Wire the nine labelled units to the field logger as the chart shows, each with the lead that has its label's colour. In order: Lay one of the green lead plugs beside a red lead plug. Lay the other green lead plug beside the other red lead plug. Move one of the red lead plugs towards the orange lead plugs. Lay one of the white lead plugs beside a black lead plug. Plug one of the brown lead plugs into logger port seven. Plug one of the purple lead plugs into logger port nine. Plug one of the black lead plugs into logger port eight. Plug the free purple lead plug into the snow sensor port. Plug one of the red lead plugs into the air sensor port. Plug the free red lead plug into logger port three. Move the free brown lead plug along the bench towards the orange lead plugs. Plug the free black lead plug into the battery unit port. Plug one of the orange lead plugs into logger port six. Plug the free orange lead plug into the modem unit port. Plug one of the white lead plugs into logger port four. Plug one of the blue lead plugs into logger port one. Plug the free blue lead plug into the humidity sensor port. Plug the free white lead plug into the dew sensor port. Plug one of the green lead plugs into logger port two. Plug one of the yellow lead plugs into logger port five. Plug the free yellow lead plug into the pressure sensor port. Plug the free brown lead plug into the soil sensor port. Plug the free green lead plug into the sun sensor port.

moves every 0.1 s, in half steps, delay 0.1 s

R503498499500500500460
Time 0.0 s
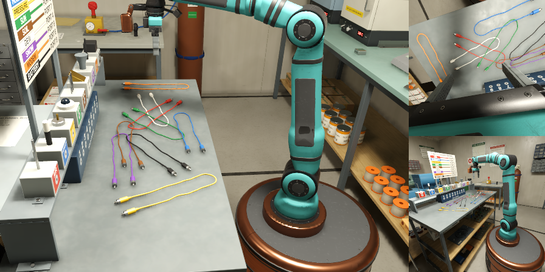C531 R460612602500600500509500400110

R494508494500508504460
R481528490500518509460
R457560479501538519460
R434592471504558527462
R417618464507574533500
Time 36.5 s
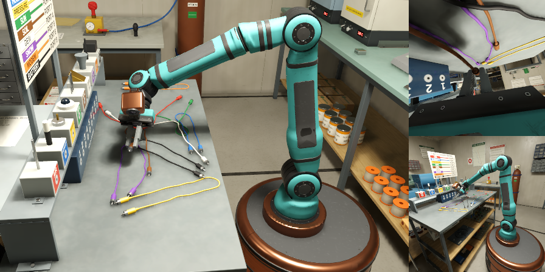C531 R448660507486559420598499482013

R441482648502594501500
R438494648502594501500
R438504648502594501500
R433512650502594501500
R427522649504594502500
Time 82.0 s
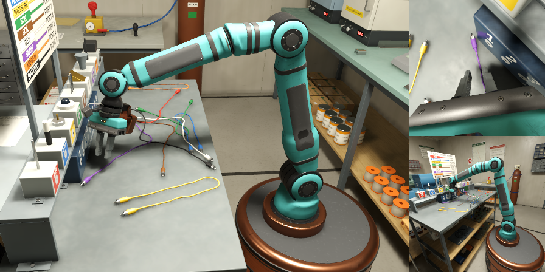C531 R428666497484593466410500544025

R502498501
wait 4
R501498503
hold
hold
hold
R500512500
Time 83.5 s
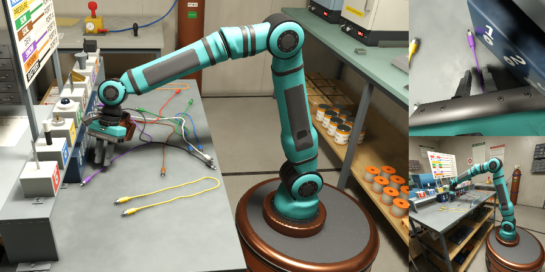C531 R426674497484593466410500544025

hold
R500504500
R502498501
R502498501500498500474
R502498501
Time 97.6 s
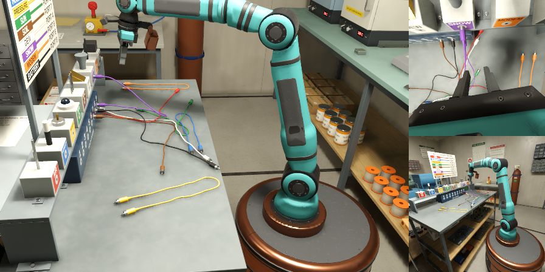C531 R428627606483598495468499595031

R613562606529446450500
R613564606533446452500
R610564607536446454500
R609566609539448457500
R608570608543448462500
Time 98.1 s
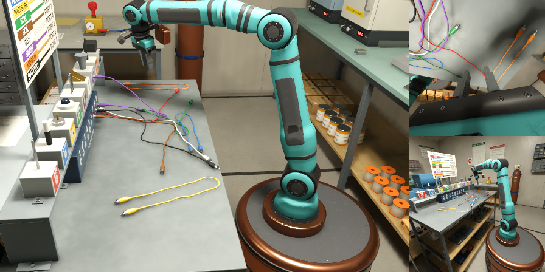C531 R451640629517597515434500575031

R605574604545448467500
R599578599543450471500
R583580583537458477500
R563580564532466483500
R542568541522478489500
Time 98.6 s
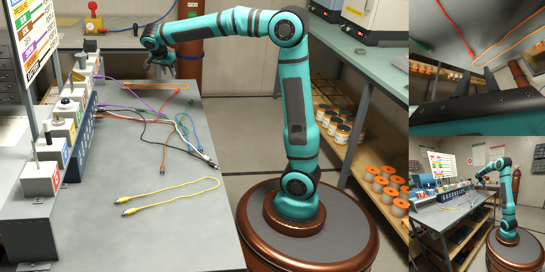C531 R470654649526584547413500549031

R524552522514488496500
R511530508505494498500
hold
hold
hold
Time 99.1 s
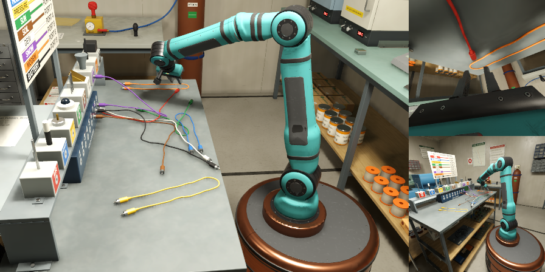C531 R477666657524576561407500537031

R502512496497500501500
R502528496494500503500
R503546495492500502500
R503550495491498504500
R503544495
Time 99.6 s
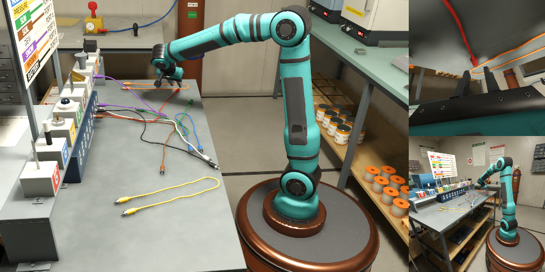C531 R477671656523578558407500537031

R502530496
R502514496
R501504498500500500469
hold
hold
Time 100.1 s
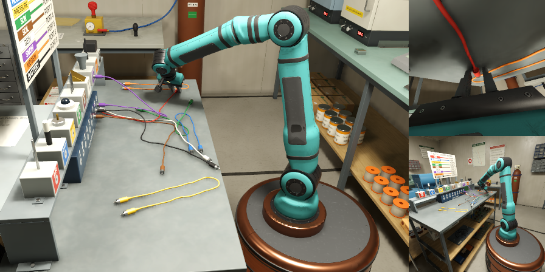C531 R477677656522579557407500536015

hold
R504494497
R507476495
R516454488500496500500
R539424469500486500500
R565406446500474500500
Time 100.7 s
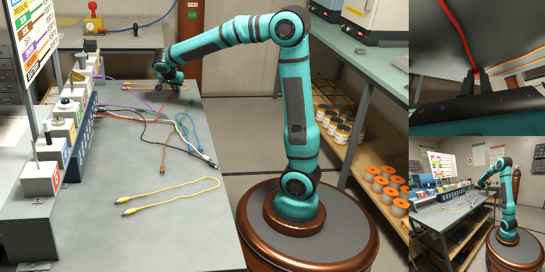C531 R478674655522579557407500536013

R587400422501464503500
R598406403501456503500
R595420387500452500500
R590428376500448500500
R577436365498444499500
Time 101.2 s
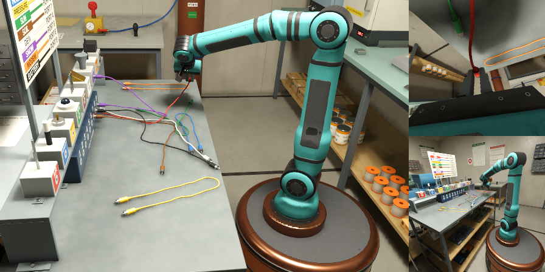C531 R494656640506579561401499511013

R570442354498442499500
R559448343498440499500
R549454338498440499500
R536460336498438499500
R526466333499436497500
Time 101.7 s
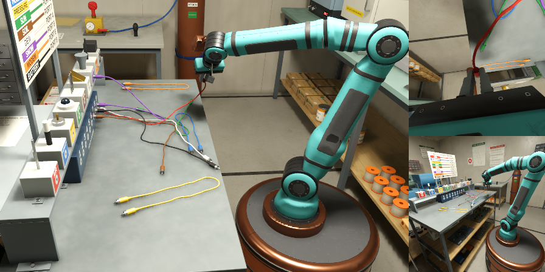C531 R508644609480579558405499468013

R508470329498432499500
R495476327498432499500
R485480329498432499500
R476486328498432499500
R465492329496434500500
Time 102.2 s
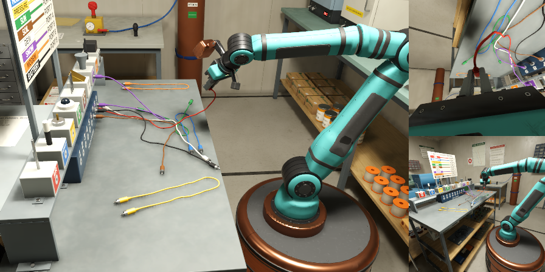C531 R510638573456579543431501428013

R456498329496436500500
R447504328496438498500
R440510329498438499500
R436514332498440499500
R432518334497444501500
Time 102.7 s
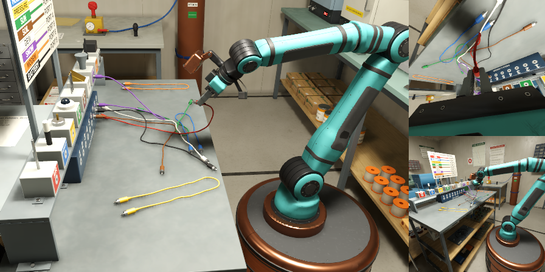C531 R502637537442579519471501404013

R432520336497446501500
R429522337498450499500
R430524335498452499500
R432526334496456498500
R437526334497458501500
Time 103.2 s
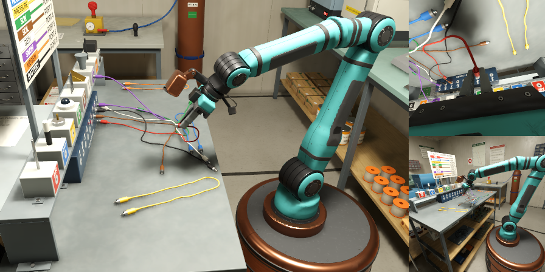C531 R488642503440580496509502400013

R441526334497462501500
R444524334497466501500
R450526332498470499500
R453524329498472499500
R460524329498476499500
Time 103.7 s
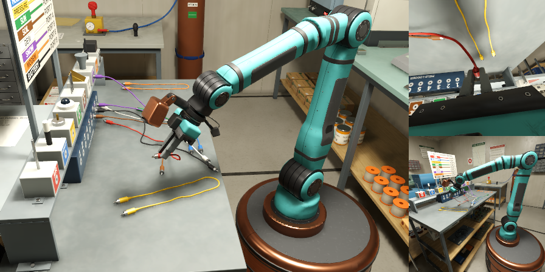C531 R476647469443580479535501406013

R465520329497478501500
R469520329497480501500
R475518335497484501500
R478516343498486499500
R484512360498490499500
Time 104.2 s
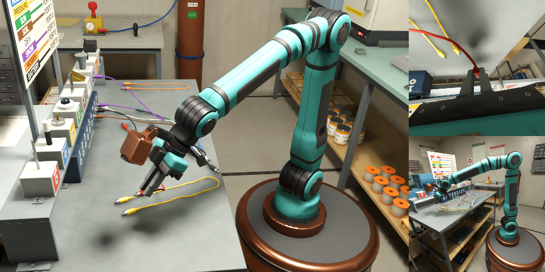C531 R469652433447580471550501413013

R488510378498492499500
R492508400497494501500
R494506422
R497502442
R499500456498498499500
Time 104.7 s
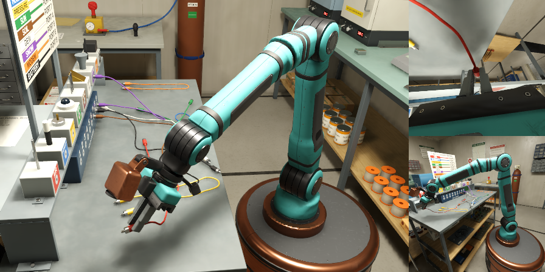C531 R466655407449580467555501416013

R501500473
hold
hold
hold
hold
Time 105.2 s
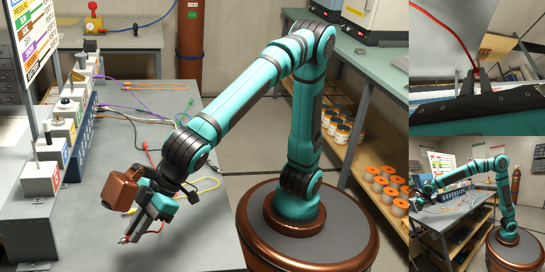C531 R466655401450580466555500417013

hold
hold
R502496505
hold
hold
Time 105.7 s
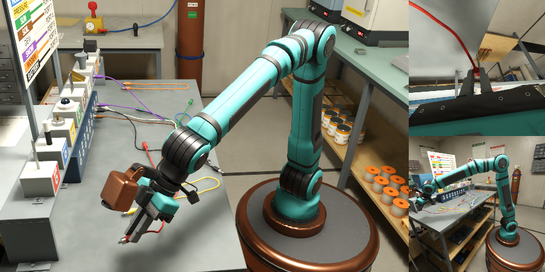C531 R466655401450580466555500417013

hold
R501496503
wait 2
R487486520499508502500
R469474540499516502500
R441454572498530504500
R418438594500542504500
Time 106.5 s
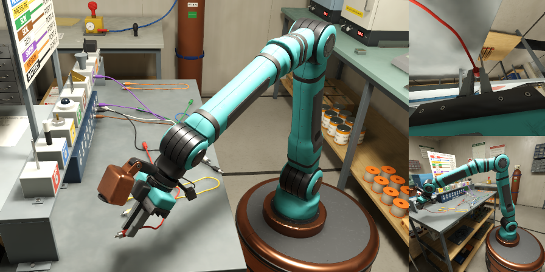C531 R463653405448579469551500414013

R398428613499552506500
R388426615499552506500
R383438599499546506500
R384452572500536504500
R403470541
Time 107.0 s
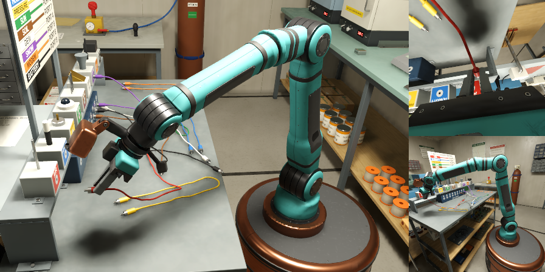C531 R441640426438577487520499402013

R427484518501512503500
R460490508
hold
hold
hold
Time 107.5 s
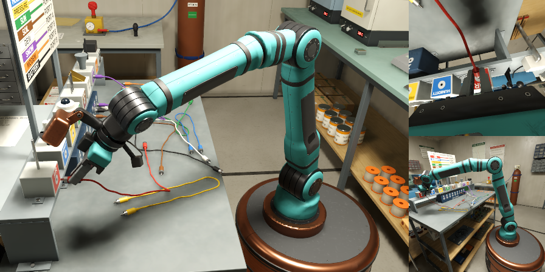C531 R428637430436577492512500401013

hold
hold
hold
hold
hold
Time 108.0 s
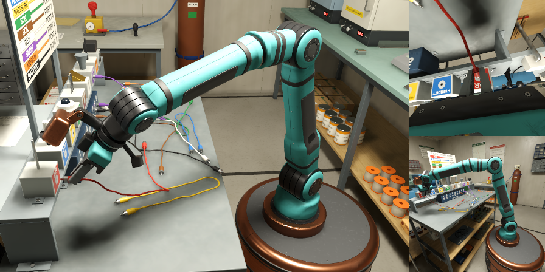C531 R428637430436576492512500401013

hold
hold
hold
hold
hold
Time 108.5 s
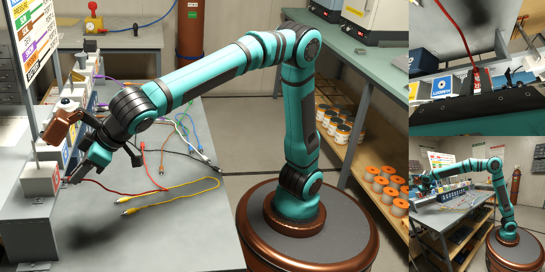C531 R428637430436577492512500401013

hold
hold
hold
hold
hold
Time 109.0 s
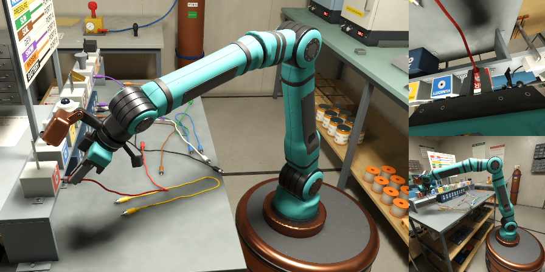C531 R428637430436577492512500401013

hold
R501496503500498496500
R499496502500498491500
R495496502500498491500
R488496501
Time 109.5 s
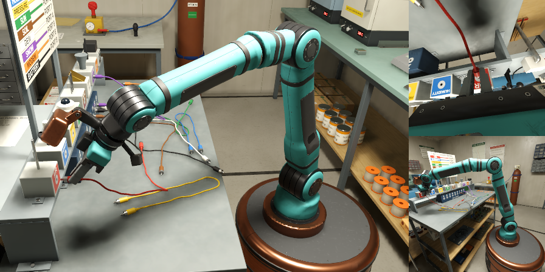C531 R428637430438578492513500401013

R486496501
R483496502
R481496501
R481496501
R478496499
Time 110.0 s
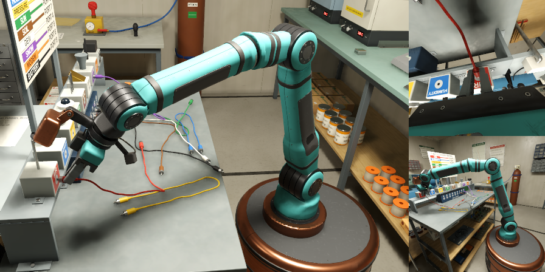C531 R425637429440580492513500401013

R474496497
R476496498
hold
hold
hold
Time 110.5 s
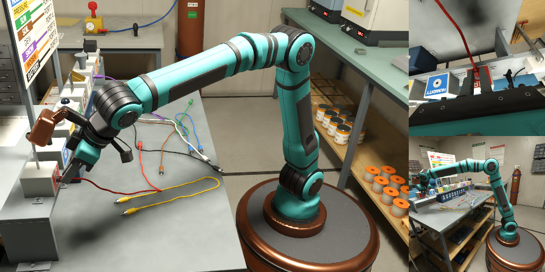C531 R424637429442581493513500401013

hold
R491498500
R497498501
R502498501
R505498503
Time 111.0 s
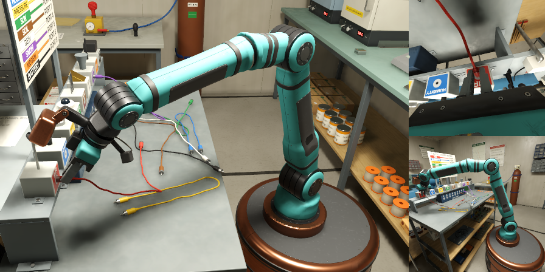C531 R424637429441580492513500401013

R505498503
hold
hold
hold
hold
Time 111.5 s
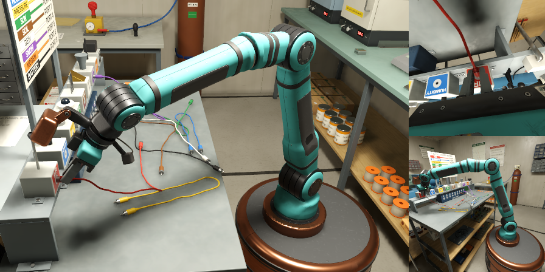C531 R424637429440579492513500401013

hold
hold
hold
hold
hold
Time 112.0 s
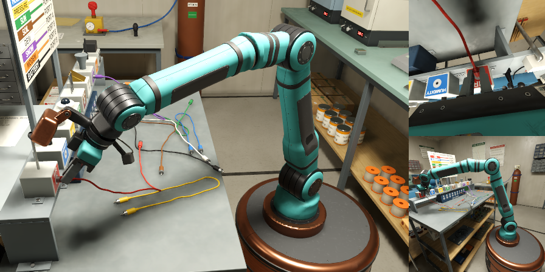C531 R424637429439579492513500401013

hold
hold
hold
hold
hold
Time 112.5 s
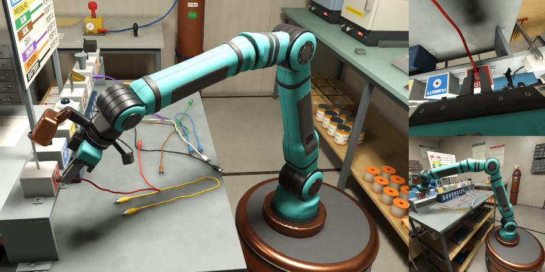C531 R424637429439579492513500401013

hold
hold
hold
hold
hold
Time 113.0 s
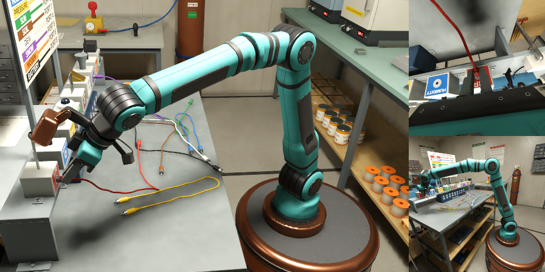C531 R424637429439579492513500401013

hold
hold
hold
hold
hold
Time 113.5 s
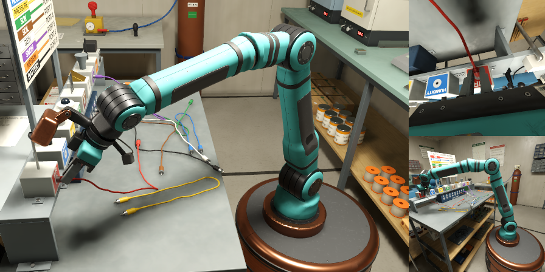C531 R424637429439579492513500401013

hold
hold
hold
hold
hold
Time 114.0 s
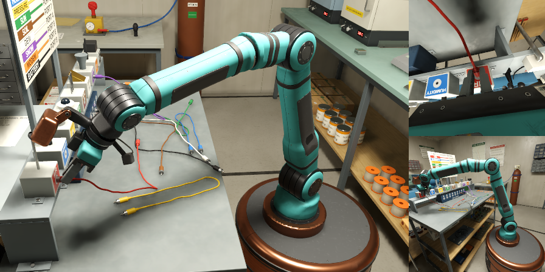C531 R424637429439579492513500401013

hold
hold
hold
hold
hold
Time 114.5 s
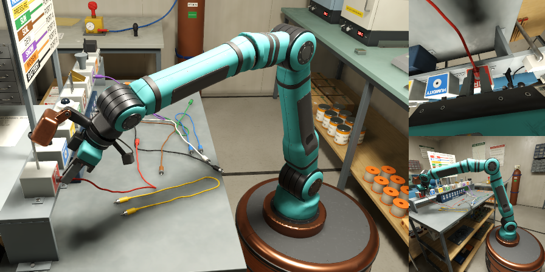C531 R424637429439579492513500401013

hold
hold
hold
hold
hold
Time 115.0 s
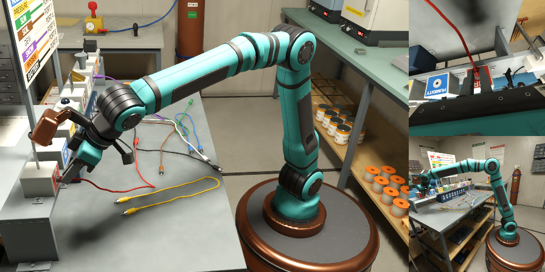C531 R424637429439579492513500401013

hold
hold
hold
hold
hold
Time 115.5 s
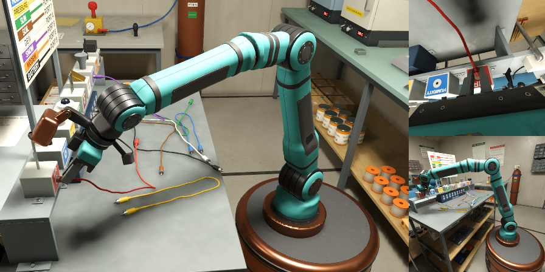C531 R424637429439579492513500401013

hold
hold
hold
hold
hold
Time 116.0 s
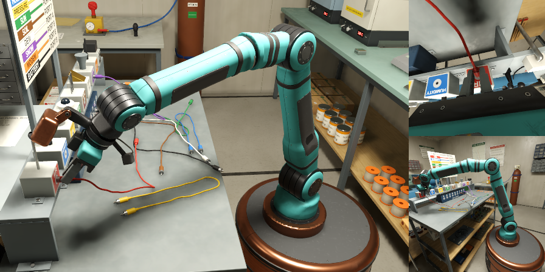C531 R424637429439579492513500401013

hold
hold
hold
hold
hold
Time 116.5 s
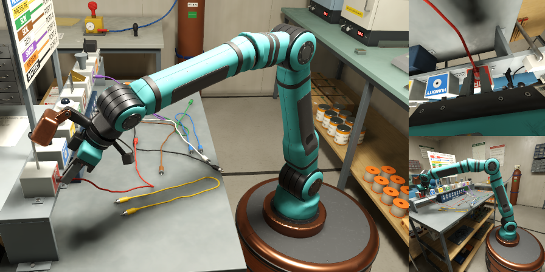C531 R424637429439579492513500401013

hold
hold
hold
hold
hold
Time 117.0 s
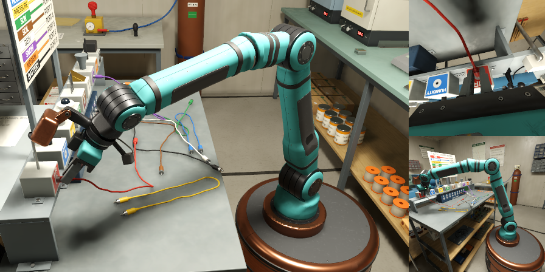C531 R424637429439579492513500401013

hold
hold
hold
hold
hold
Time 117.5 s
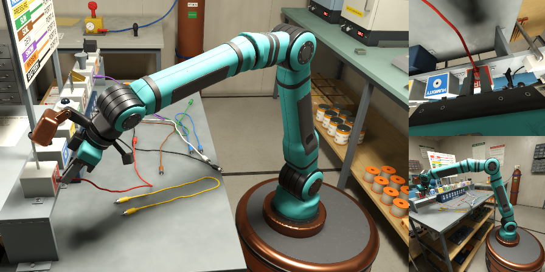C531 R424637429439579492513500401013

hold
hold
hold
hold
hold
R506496501501500498518
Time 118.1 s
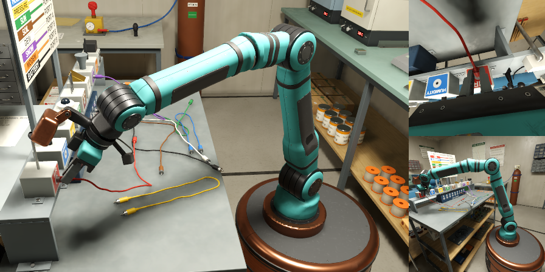C531 R424637429439579492513500401013

hold
hold
hold
R503496504
R517486511500502500500
R533474522499506502500
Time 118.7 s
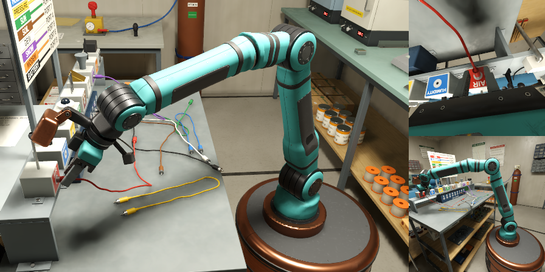C531 R424637429440579492513500401031

R553466558500520504500
R560468596499536506500
R556482632500552509500
R545496653501560510500
R533510663503566511500
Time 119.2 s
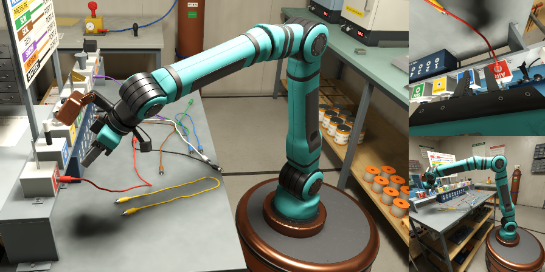C531 R434632446436577505492500400031

R526518666503568511500
R523522669506568510500
R520526670508568511500
R518526669509570509500
R516526668509570509500
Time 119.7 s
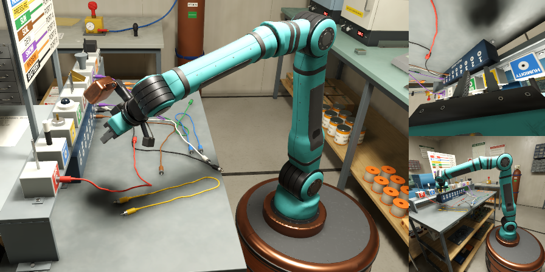C531 R439637481441571537446499416031

R516528668510570507500
R516532668511568508500
R517538666512568507500
R517544663513568505500
R518556657512566504500
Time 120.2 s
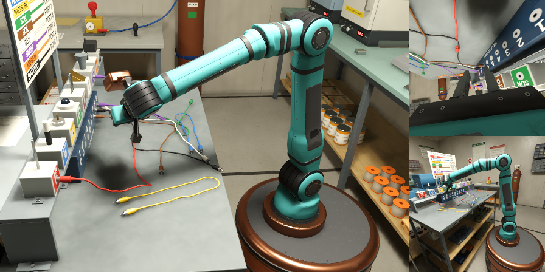C531 R442644515463565566413499452031

R517570645511560501500
R513582619509548500500
R510586587507536499500
R507576551504522500500
R505558525
